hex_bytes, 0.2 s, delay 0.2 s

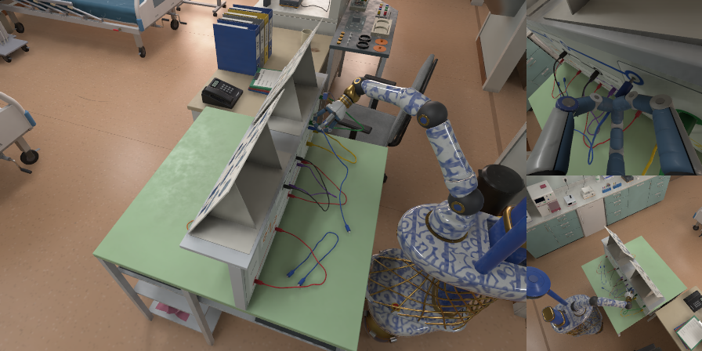R 225 916 1058, -70 56 -45, 4 65 76, 0, tips 0 -8 133, 8 1 131, -2 6 135. Base. Camera 1185, 0 75 66, 100 0 0

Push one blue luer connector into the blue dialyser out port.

8218098157ED8737FFFFF800800800800800800800800800800800800
